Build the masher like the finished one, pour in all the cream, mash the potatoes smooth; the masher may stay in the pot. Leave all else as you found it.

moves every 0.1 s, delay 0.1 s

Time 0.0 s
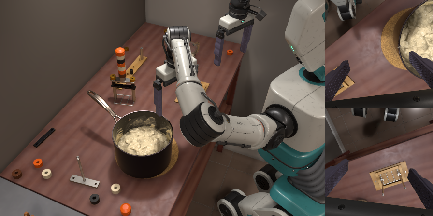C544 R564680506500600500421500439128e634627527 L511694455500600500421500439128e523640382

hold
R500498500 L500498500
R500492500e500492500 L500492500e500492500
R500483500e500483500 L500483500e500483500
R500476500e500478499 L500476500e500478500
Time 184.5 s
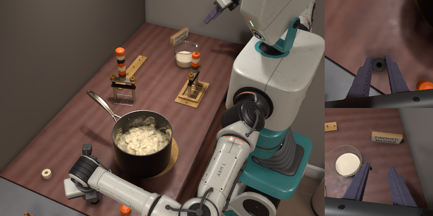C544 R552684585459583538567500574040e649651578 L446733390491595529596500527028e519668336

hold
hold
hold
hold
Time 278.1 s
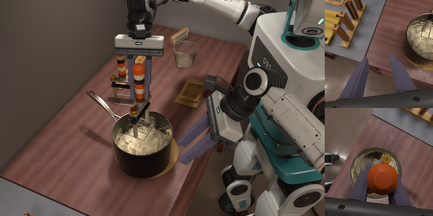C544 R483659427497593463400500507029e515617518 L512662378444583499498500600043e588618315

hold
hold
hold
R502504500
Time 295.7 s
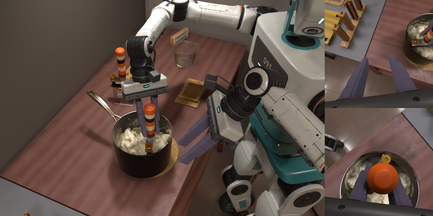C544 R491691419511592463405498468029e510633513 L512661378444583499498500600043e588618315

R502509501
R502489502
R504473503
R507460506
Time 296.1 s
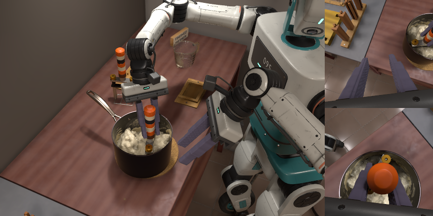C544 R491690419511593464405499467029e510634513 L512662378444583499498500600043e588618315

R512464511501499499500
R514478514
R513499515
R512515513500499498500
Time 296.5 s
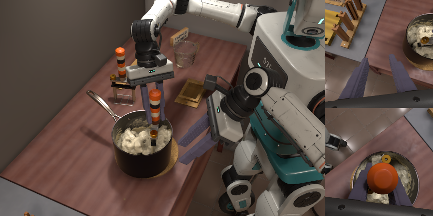C544 R495679424511593465406498467029e512628517 L512662378444583499498500600043e588618315

R509531508
R505539504e498517502
R502539502e498516500
R502533503e498514498
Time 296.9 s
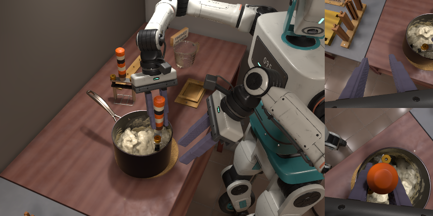C544 R498690426511593463406497466029e512633522 L512662378444583499498500600043e588618315

R502512503e499505498
R502491503e500495497
R500474505e501487497
R498462508e502483498
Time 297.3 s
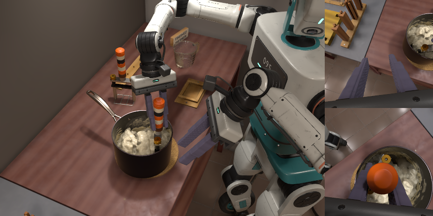C544 R497689426511593464406498466029e512634522 L512662378444583499498500600043e588618315

R495465513e503485502
R491480517e503492506
R489500517e502502509
R490516515e501508509
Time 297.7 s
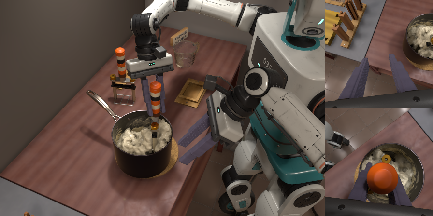C544 R495679432512593464406499466029e513629524 L512662378444583499498500600043e588618315

R495530509e500514507
R499538504e499517504
R500538502e499516502
R500534503e499512500
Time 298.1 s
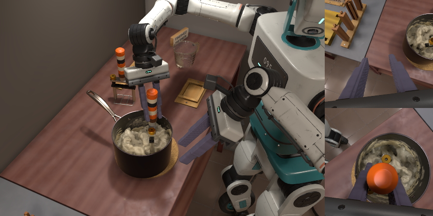C544 R493690434512592463406499466029e514634528 L512661378444583499498500600043e588618315

R500528503
hold
hold
hold
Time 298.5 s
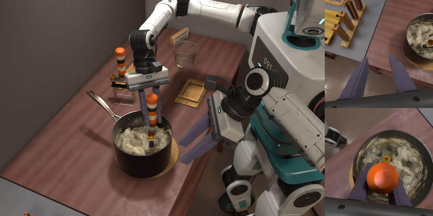C544 R492694434512592463406498466029e513637528 L512662378444583499498500600043e588618315

hold
R501499503
R500482504
R498467504
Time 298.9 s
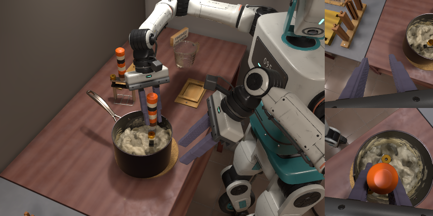C544 R492693434512592463406499466029e514636528 L512662378444583499498500600043e588618315

R495457504
R490463504
R486480505
R484501506
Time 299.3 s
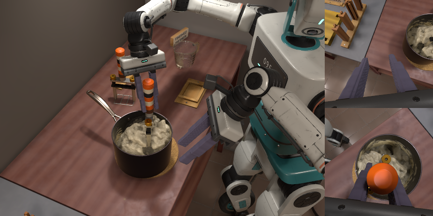C544 R489679436513593465406500466029e514631526 L512661378444583499498500600043e588618315

R486517505
R492531503
R497539502
R499538502e500513504
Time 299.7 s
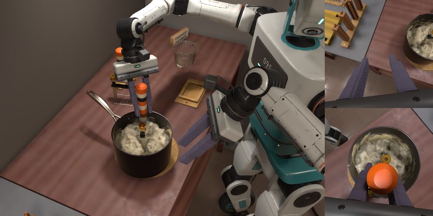C544 R485687437514592464406500466029e513634526 L512662378444583499498500600043e588618315

R499530503e500508502
R499508504
R499487504
R496470502
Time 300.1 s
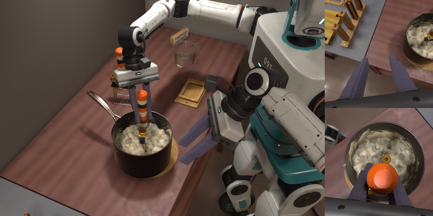C544 R485692437513592463406500466029e513637527 L512662378444583499498500600043e588618315

R493460500
R488464497502501502500
R485479495
R484500495500501501500
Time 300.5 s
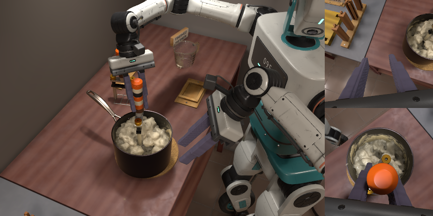C544 R481680436514593465406501466029e513631523 L512661378444583499498500600043e588618315

R486516496
R491530499500501502500
R496538500
R498538501
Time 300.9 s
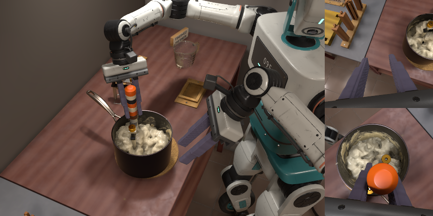C544 R477686435514592465406502467029e511634519 L512662378444583499498500600043e588618315

R498531501
R498511502
R498490502
R496473498e501483495
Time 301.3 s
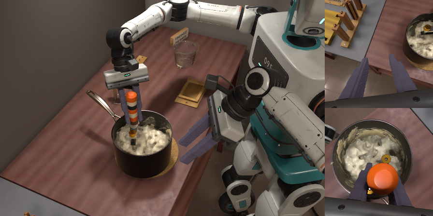C544 R477691435513592464406501467029e511637520 L512662378444583499498500600043e588618315

R494461494e501478489
R491464488500501503500e500481483
R489479484e499487480
R489499483500501502500
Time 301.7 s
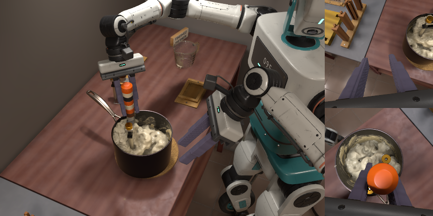C544 R475680431514593465405502468029e511631514 L512662378444583499498500600043e588618315

R490515485
R493529491498501503500
R495538496
R496538500
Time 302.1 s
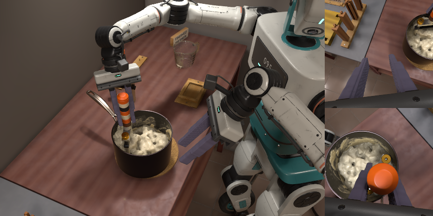C544 R472686427514593466405503469029e510633507 L512662378444583499498500600043e588618315

R496532500
R496512500
R497490500
R502474500
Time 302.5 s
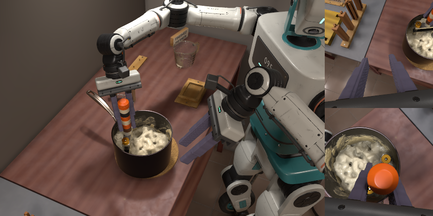C544 R472691427514592464405503469029e510636508 L512662378444583499498500600043e588618315

R508462500500501503500
R517464501
R525478502499502502500
R525499502
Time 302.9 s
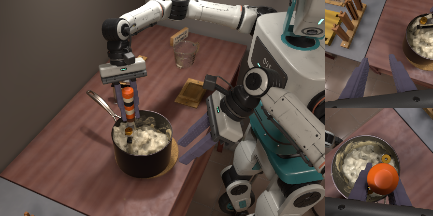C544 R477679427511593465404500470029e511630511 L512662378444583499498500600043e588618315

R522517502500501499500
R513532501
R506539501
R502537501
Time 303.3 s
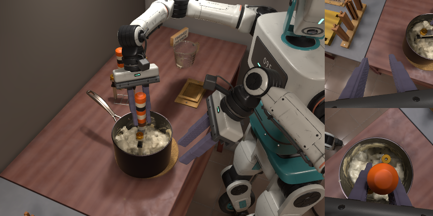C544 R484688427510593464404499472029e511633518 L512662378444583499498500600043e588618315

R501533502e499511500
R501526502
R501520502
hold
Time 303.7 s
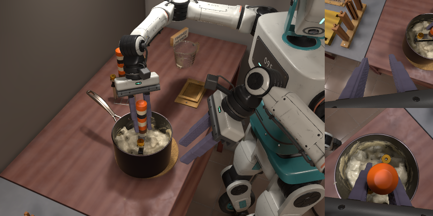C544 R484694427509592463404499472029e511636519 L513661378444583499498500600043e588618315

hold
hold
R500501502
R500484502
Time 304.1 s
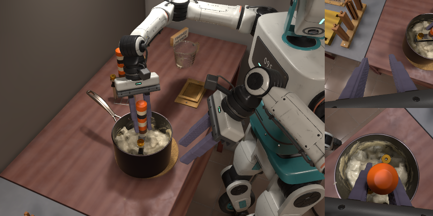C544 R484694427510592463404499472029e511636519 L513662378444583499498500600043e588618315

R498468498
R495456493501501500500
R492463488500502501500
R488480485499502501500
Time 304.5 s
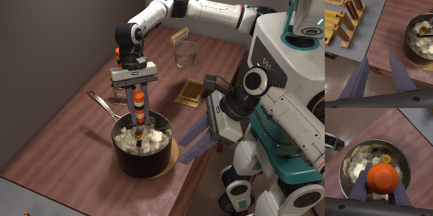C544 R483681425511593465404501473029e511631515 L512661378444583499498500600043e588618315

R486501485499502500500
R488516487
R494531493
R497538497499501502500
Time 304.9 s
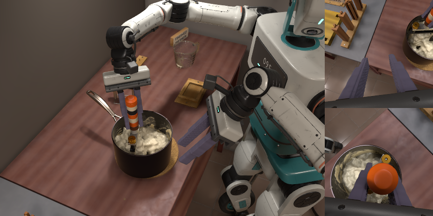C544 R478684419511593465403502475029e510631507 L512662378444583499498501600043e588618315

R499538500
R499530500
R499509500
R499488500
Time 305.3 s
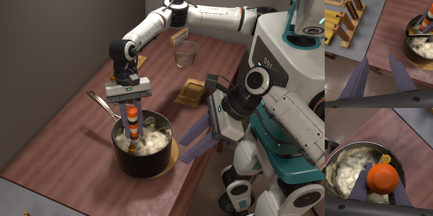C544 R478693419510593464403501476029e510636508 L513661378444583499498501600043e588618315

R501472499
R505460498499501501500
R511463496499502502500
R515478496499502501500e503486507
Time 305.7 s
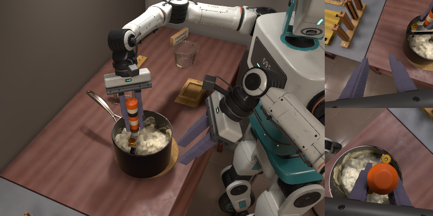C544 R480682419510593464403501477029e510632507 L512662378444583499498500600043e588618315

R515500497499502500500e501496508
R513516497499502500500e499505507
R509530498e498514506
R503537499e498517505
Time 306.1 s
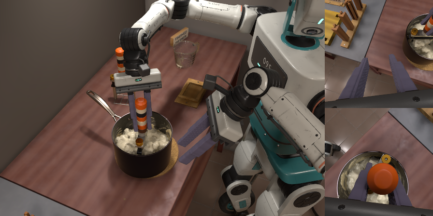C544 R485684417507593464402499480029e511629510 L512662378444583499498500600043e588618315

R501537500
R502529500
R502509499
R501489499
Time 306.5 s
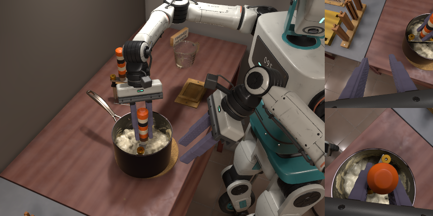C544 R486693418506593463402499480030e510634511 L513661378444583499498501600043e588618315

R503473500500500498500
R508460502499501499500
R514463504499502500500
R516478506
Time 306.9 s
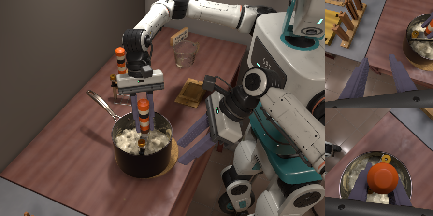C544 R488682418507593464402500481029e511630511 L512662378444583499498500600043e588618315

R515500507500502499500
R512516506500503499500
R509531504
R504538501
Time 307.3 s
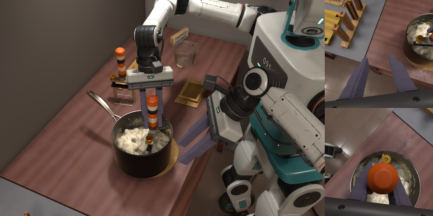C544 R493682420505593463401499484029e512628516 L512662378444583499498500600043e588618315

R502538501
R502532502
R502511502
R502490502
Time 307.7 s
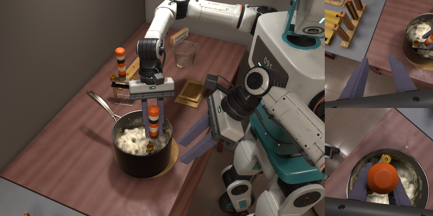C544 R493693420504592462401498485029e511634518 L512661378444583499498501600043e588618315

R502473505e502485499
R503461508501501498500e504479503
R504465513500502499500e505482509
R504480518500503500500
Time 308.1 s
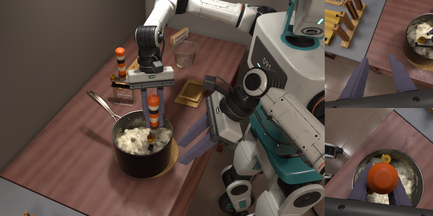C544 R494684422506593463401500485029e512629519 L512662378444583499498500600043e588618315

R503500519501503499500
R503515516501502499500
R503530509
R502538504501501499500
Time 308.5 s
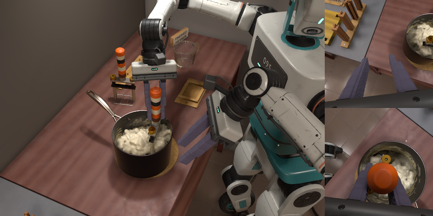C544 R495682429504592462401499489029e514628526 L512662378444583499498500600043e588618315

R501538502
R501534503
R502528504
hold
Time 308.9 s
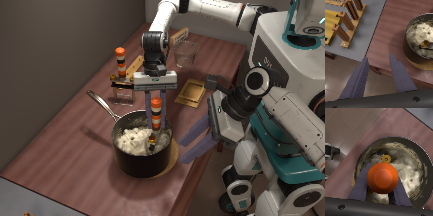C544 R495693429502592460401498490029e514633528 L513661378444583499498500600043e588618315

hold
hold
hold
hold
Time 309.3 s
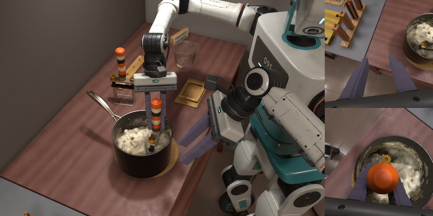C544 R495694429502592460401498490029e514634528 L512662378444583499498500600043e588618315

hold
R502500503
R502484504
R500468505
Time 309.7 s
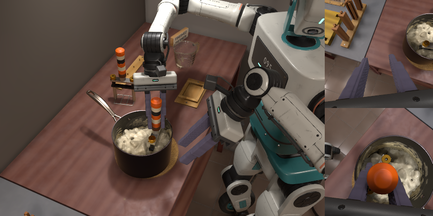C544 R495693429502592461401498490029e514634528 L512662378444583499498500600043e588618315

R497457507503501499500
R493464509502502499500
R489479511501503500500e503490503
R487500513501503500500e503498507
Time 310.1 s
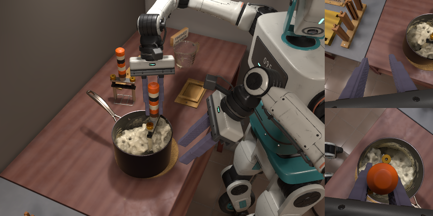C544 R493680432503593462400500492029e514628528 L512661378444583499498500600043e588618315

R489516512501503500500e501505506
R494531507e500513507
R498540503e498516502
R500539502e498514500
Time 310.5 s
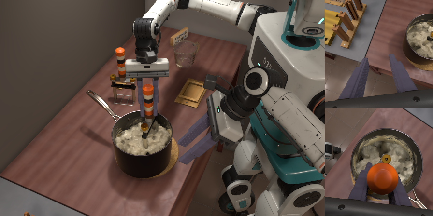C544 R489687435502592461400500495029e515631531 L512661378444583499498500600043e588618315

R500531503
R500509503
R500488504
R497471504
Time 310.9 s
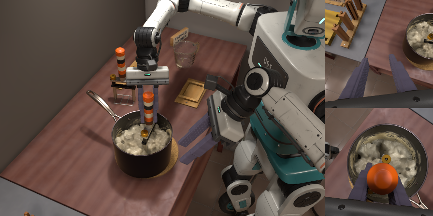C544 R489692435502592461400500495029e515634531 L512662378444583499498500600043e588618315

R494460503502502500500
R489464503502503501500
R485479504501503501500
R484500504501503501500
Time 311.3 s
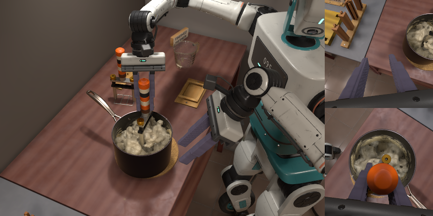C544 R485679436502593462400501498029e515629530 L512662378444583499498500600043e588618315

R486517504501503501500
R492531503
R496538501e499514503
R499539502e499513502
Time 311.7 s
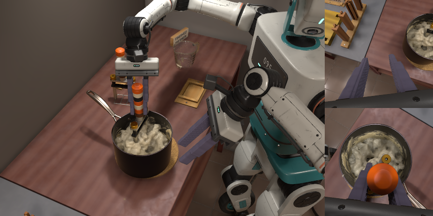C544 R481687437501592462400501501029e514631529 L512662378444583499498500600043e588618315

R499532502e499511501
R500511503e500503501
R499490503e500494498
R495473501e500486494
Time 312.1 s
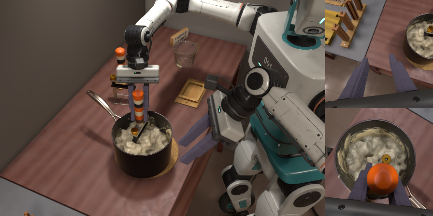C544 R481692437500592461400501501029e514634530 L512662378444583499498500600043e588618315

R491461498502501501500e500481490
R486464495501503502500e499480486
R482477493500504503500e498489487
R481497493500503503500e497499489
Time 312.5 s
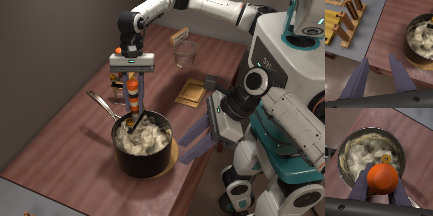C544 R477680436501593463400502504029e514628526 L512662378444583499498500600043e588618315

R483515494500503502500e497506492
R489530496e498512498
R494539499e498516502
R497539501e499516505
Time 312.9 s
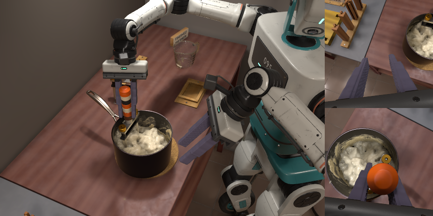C544 R472687433500593462400503507029e512631521 L512661378444583499498500600043e588618315

R497533502501500503500e499515504
R497513503e500504502
R497491502e501493500
R497474498e501484495
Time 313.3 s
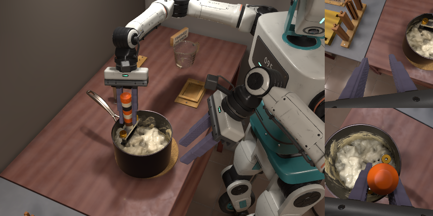C544 R472692433499592461400502506029e512634522 L513662378444583499498500600043e588618315

R498462493501502503500e501478491
R501464486500503504500e501480489
R503477481499503503500e500487488
R503498480499503502500e499497490
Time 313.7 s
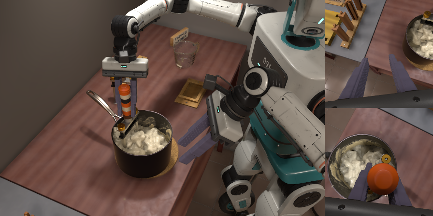C544 R472680429498593464400501510029e512628518 L512662378444583499498500600043e588618315

R502515483499503501500e498504492
R502530489
R501537496
R500537500
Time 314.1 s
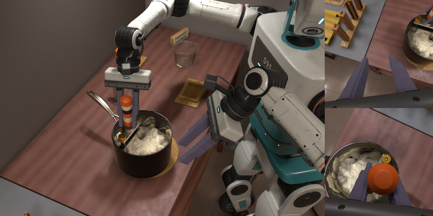C544 R473687423495593464401500513029e511629514 L512662378444583499498500600043e588618315

R500534501
R499529501
hold
hold
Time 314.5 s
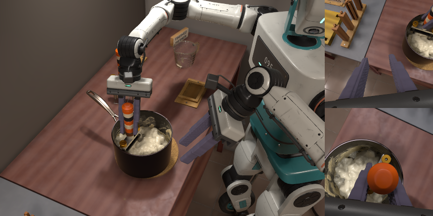C544 R474693423495592462401500513030e511633515 L513661378444583499498501600043e588618315

hold
hold
R499501502
R499484501
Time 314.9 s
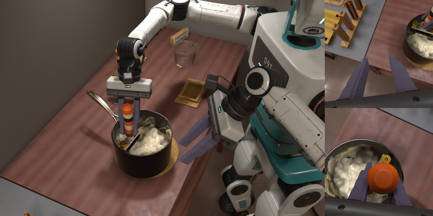C544 R474694423495593462401500513029e511633515 L513662378444583499498500600043e588618315

R501468499501501500500
R505457495500502501500
R509462491499502502500
R512479489499503501500
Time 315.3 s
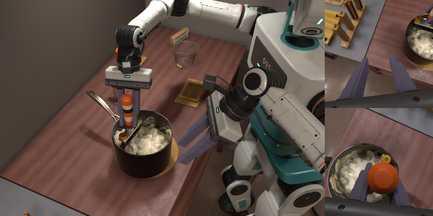C544 R475682422495593464401501515029e511628513 L512662378444583499498500600043e588618315

R512501489499503500500
R510517491498502500500
R507530495
R503538498499501499500
